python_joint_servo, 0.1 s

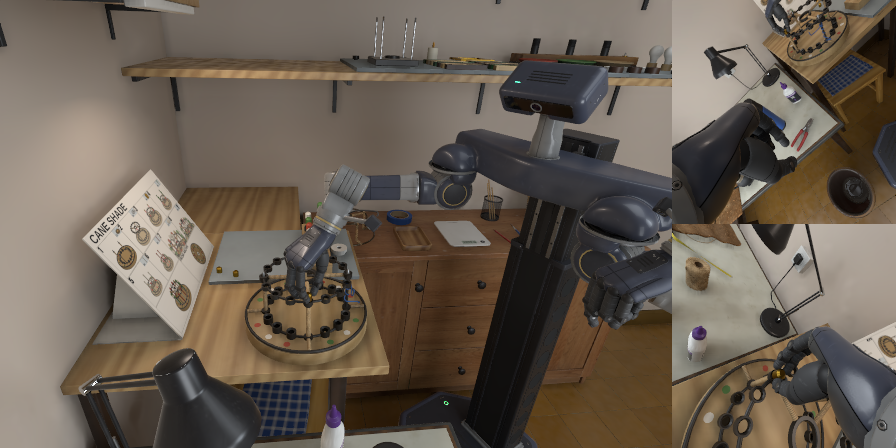R joints 29 89 -68 87 61 -85 43, 580 -96 150, 0 0 -100, 99 17 0, 10, tips 14 35 125, 24 60 125, 6 60 125, -10 43 56, -22 42 51. L joints 101 83 -30 121 126 -105 0, 248 300 231, 0 -1 -100, -82 57 0, 7, tips 15 -31 125, 15 -62 125, 6 -44 74, -10 -41 66, -21 -39 59. Torso joints 558. Base. Camera 892 497 639, -48 -76 -44, -85 52 3
right.servo_j([0.514, 1.548, -1.184, 1.516, 1.066, -1.487, 0.742])
right.gripper.move(0.010)
right.move_thumb(0.014, 0.035, 0.125)
right.move_index(0.024, 0.060, 0.125)
right.move_middle(0.006, 0.060, 0.125)
right.move_ring(-0.010, 0.043, 0.056)
right.move_little(-0.022, 0.042, 0.051)
left.servo_j([1.765, 1.455, -0.522, 2.119, 2.197, -1.840, -0.004])
left.gripper.move(0.007)
left.move_thumb(0.015, -0.031, 0.125)
left.move_index(0.015, -0.062, 0.125)
left.move_middle(0.006, -0.044, 0.074)
left.move_ring(-0.010, -0.041, 0.066)
left.move_little(-0.021, -0.039, 0.059)
torso.move(0.558)
base.move(0.000, 0.000, 0.000)

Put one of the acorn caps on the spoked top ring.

right.gripper.move(0.016)
right.move_thumb(0.014, 0.031, 0.125)
right.move_index(0.024, 0.064, 0.125)
right.move_middle(0.006, 0.064, 0.125)
left.move_thumb(0.015, -0.032, 0.125)
left.move_index(0.015, -0.063, 0.125)
left.move_middle(0.006, -0.044, 0.075)
